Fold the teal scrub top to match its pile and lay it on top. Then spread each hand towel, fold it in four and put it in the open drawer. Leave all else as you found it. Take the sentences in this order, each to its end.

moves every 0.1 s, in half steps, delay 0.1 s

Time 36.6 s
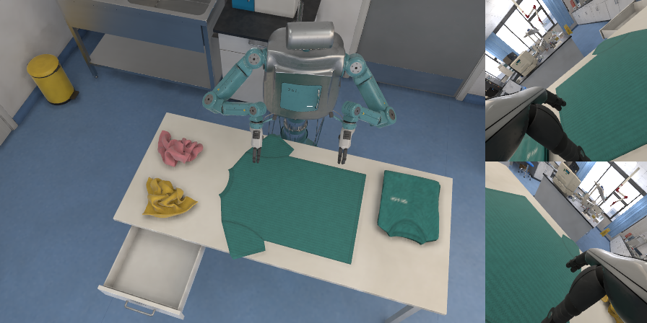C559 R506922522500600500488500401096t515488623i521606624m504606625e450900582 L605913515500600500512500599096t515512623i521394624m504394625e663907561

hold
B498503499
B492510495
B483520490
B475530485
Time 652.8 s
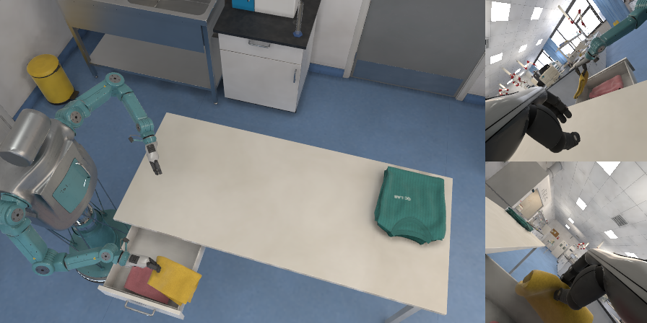C559 R393944381559579483576439478005t516531624i522551626m505553625e274927383 L382925498513594469465534587030t515475624i521430625m504430625e328875591

hold
hold
hold
hold
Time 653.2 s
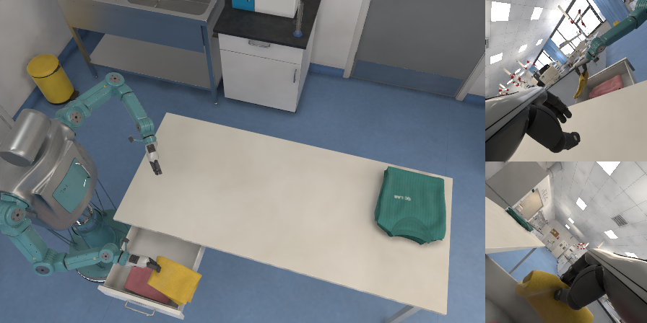C559 R393944381559579483576439478005t516531624i522551626m505553625e274927383 L382925498513594469465534587030t515475624i521430625m504430625e328875591

hold
R486510503501500504500
R473518508501500506500
R467524510502500508500
R467522510502500508500
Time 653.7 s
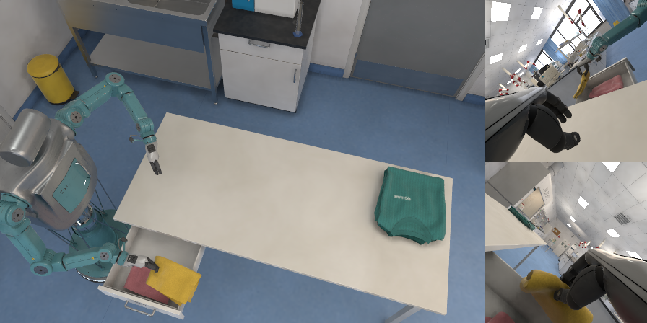C559 R389947382557581483577441477005t516531624i522551626m505553625e272927383 L382925498513594469465534587030t515475624i521430625m504430625e328875591

R467526510502500510500
R467526510504500507500
R467526510504500507500
R465526510502500508500
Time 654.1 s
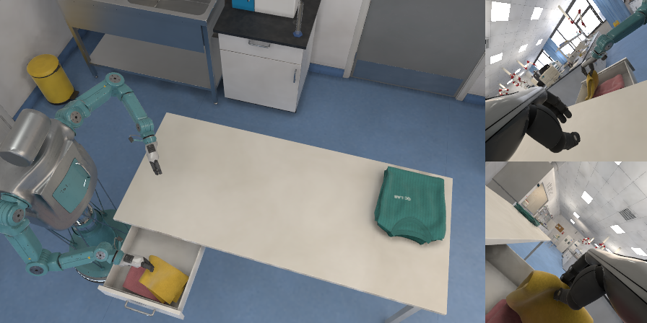C559 R382952385552584485581446476005t516531624i522550626m505553625e266928383 L382925498513594469465534587030t515475624i521430625m504430625e328875591

R465526510502500510500t504538483
R465530510503500512500
R467530510503500512500
R467530510503500512500m500489494e480498492
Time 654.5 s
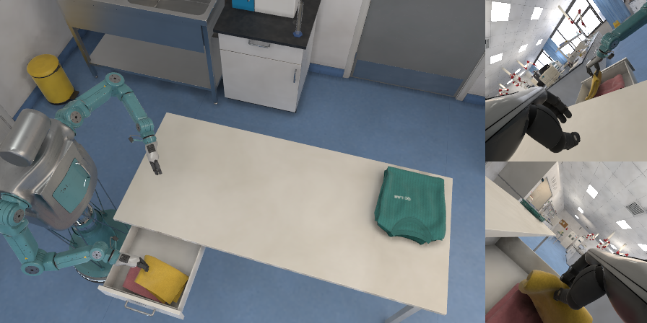C559 R375958387546588487584452475005t516531625i522550626m505553625e261928384 L382925498513594469465534587030t515475624i521430625m504430625e328875591

R467530510503500512500e480498492
R469530509505500511500e483498496
R473528508504500509500e485498497
R475526508502500510500
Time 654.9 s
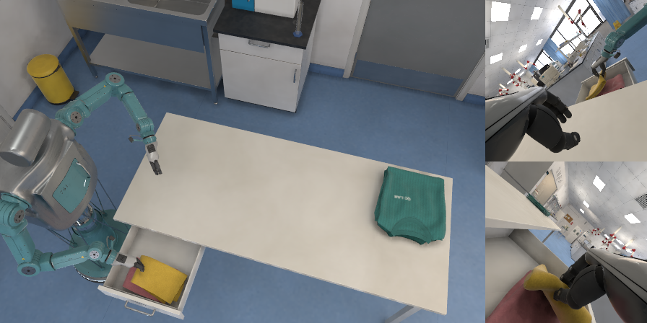C559 R368965389539592489588460474005t516531625i522550626m505553625e257928383 L382925498513594469465534587030t515475624i521430625m504430625e328875591

R477522505503500512500
R479522505503500512500
R481522506503500512500
R481524506503500512500
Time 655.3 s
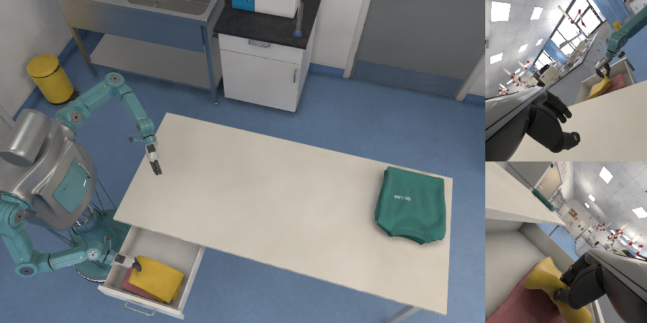C559 R363970390532594490591467473005t516531625i522550626m505552625e255928382 L382925498513594469465534587030t515475624i521430625m504430625e328875591

R481522506505500511500
R482522504504500509500
R484522504502500510500
R487520505502500510500
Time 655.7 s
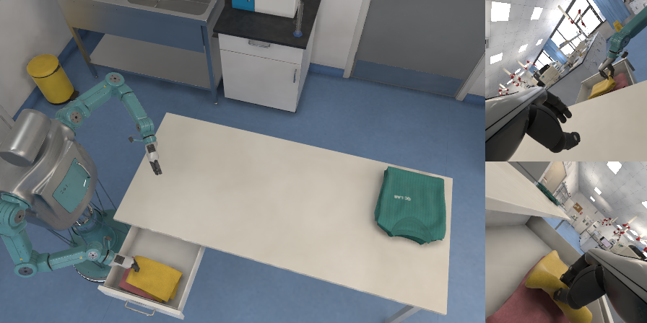C559 R359975391525597493593474473005t516531625i521550626m505552624e254928382 L382925498513594469465534587030t515475624i521430625m504430625e328875591

R493512504
hold
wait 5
R501498498
hold
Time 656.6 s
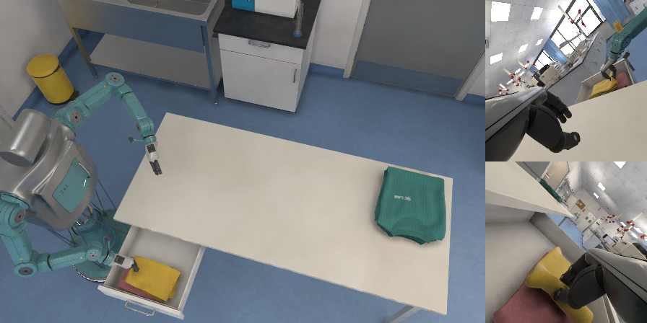C559 R357977392522597494593478472005t516531625i521550625m505552624e254928382 L382925498513594469465534587030t515475624i521430625m504430625e328875591

R500500500
hold
hold
R497502503
R495502505t503532487i497481491m500494497
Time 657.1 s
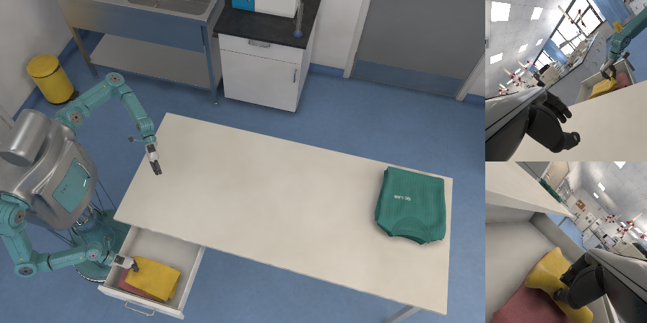C559 R357977392521597494593478472005t516531625i521550625m505552624e254928382 L382925498513594469465534587030t515475624i521430625m504430625e328875591

R495504505t501512496i499501499m499508500
R495506503t500492499i500521500m499516500
R492506502500500502500t499487500i499524500m499520501
R492504502501500504500t500484500i499522498m500519500
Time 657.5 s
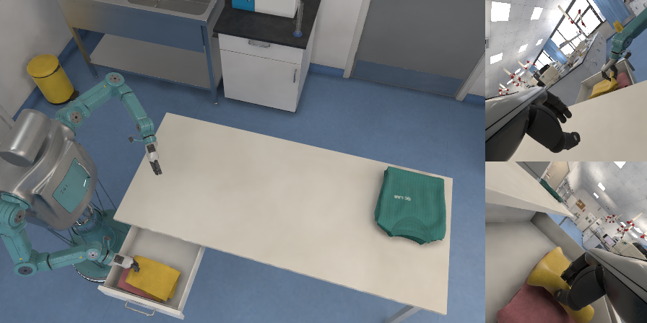C559 R356978393521598494594478472026t515526624i521566626m504567625e253928383 L382925498513594469465534587030t515475624i521430625m504430625e328875591

R492502502501500506500t500490500i500512499m500511500
R492502502t500497500i500503500m500503500
R494500501501500504500t500501500
R494500501501500506500i500498500
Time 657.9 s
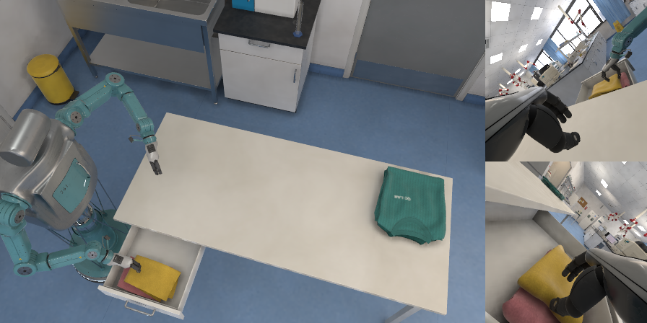C559 R354978393518598495594481472045t515517624i521577626m504577625e252928382 L382925498513594469465534587030t515475624i521430625m504430625e328875591

R495498503
R494498501501500504500
R494498501501500506500
R496496501501500506500
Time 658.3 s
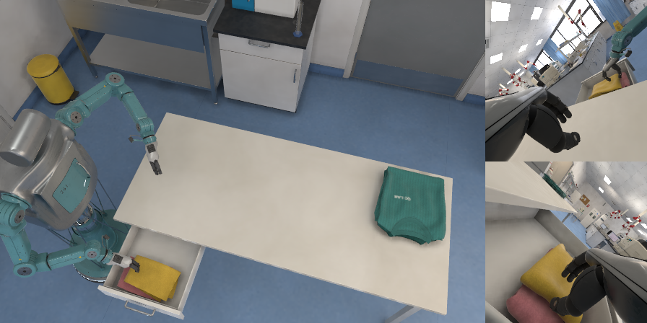C559 R353978394515599495595484472043t515518624i521576625m504576625e252927382 L382925498513594469465534587030t515475624i521430625m504430625e328875591

R494494501501500506500
R494492501
R496492501
R498492500
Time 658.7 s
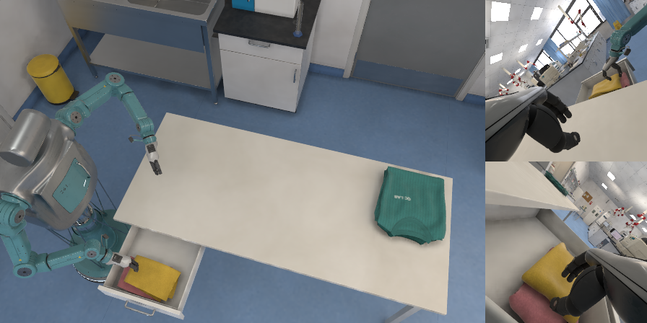C559 R352976394512599496595487472043t515518624i521576625m504576625e253927381 L382925498513594469465534587030t515475624i521430625m504430625e328875591

hold
hold
hold
R500482500502500501500t500494500i500506500m500506500 L498498500t500507500i500494500m500494500
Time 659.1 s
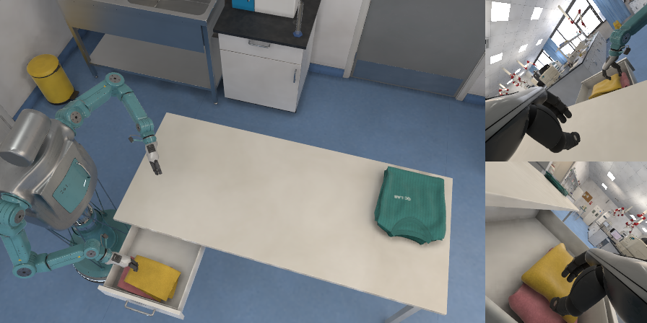C559 R352976394512599496595487472043t515518624i521576625m504576625e253927381 L382925498513594469465534587030t515475624i521430625m504430625e328875591

R502466500t500488500i500512500m500511500 L498496500t500512500i500488500m500488500
R504456499500500502500t500484500i500516500m500516500 L498494500t500517500i500484500m500484500
R504456499t500482500i500516500m500517500 L496492501500498500500t500518500i500483500m500483500
R502452500t500487500i500512500m500513500 L496490501t500518500i500483500m500483500
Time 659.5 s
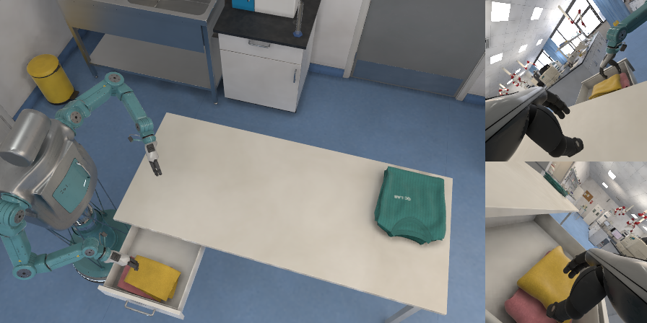C559 R352969394511599497595489472070t515505625i521590625m504589625e254926379 L382924498513594469465534587057t515489624i521417625m504417625e328874592

R502452500500498502500i500507500e514492480 L494490501500498502500t500514500i500487500m500487500
R501448498 L494490501
R501444496501498504500 L496488501502498500500
R499440494 L494488501502498500500
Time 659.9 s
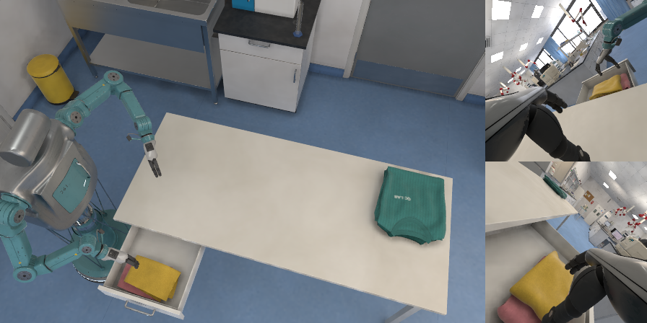C559 R352957393509600497596490473090t515494624i521599625m504599625e257925375 L381922498513594470463533587090t515506624i521401625m504401626e327872593

R500438492500498502500 L494488501
R500438490500498502500 L494488501500498502500
R499438488501498504500 L494486501
R497440486501498504500 L492488502500498500500
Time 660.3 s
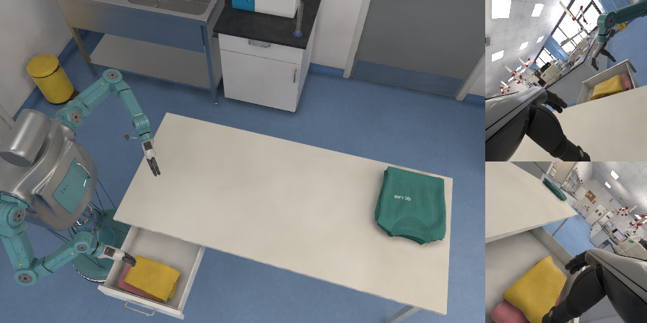C559 R352944391508600498596492474090t515494624i521599625m504599625e262922371 L380919499513595470462532587090t515506624i521401625m504401626e326870593

R496444484500496502500 L494488501502498500500
R496448484500496502500 L494488501502498501500
R496452484500496502500 L494488501
R494454483501496504500 L494490501500498500500
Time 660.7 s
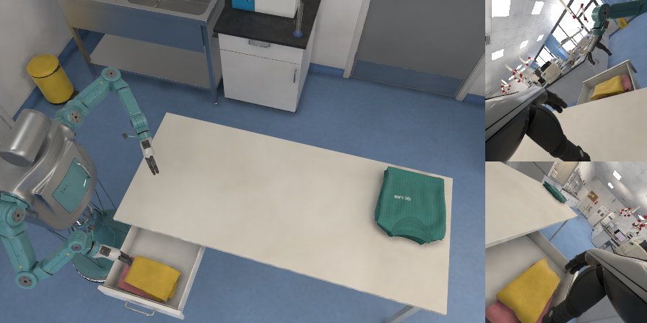C559 R351932388506600498597493477090t515494624i521599625m504599625e266919367 L378917499513595471461531586090t515506624i521401625m504401626e326868594

R489456480501496504500 L494490501500498500500
R487458478500494502500 L494490501
R486460476500494502500 L496492501500498500500
R486462476500496502500 L498494500
